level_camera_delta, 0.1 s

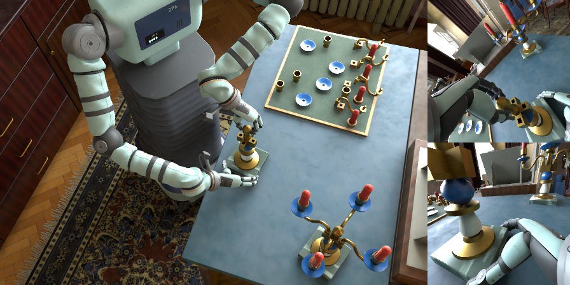R 14 1245 599, 36 64 68, 88 1 -47, 81, tips 21 -24 96, 20 97 99, 7 97 102. L 36 1044 641, 0 100 0, -97 0 26, 22, tips 13 -21 105, 20 -56 106, 5 -55 106. Base. Camera 1258, -5 87 50, 100 6 0

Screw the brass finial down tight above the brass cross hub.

R499503499500500499500t488509504i498476506m500484503 L500501500500500500484t501491498i499504498m500502498 B500500500
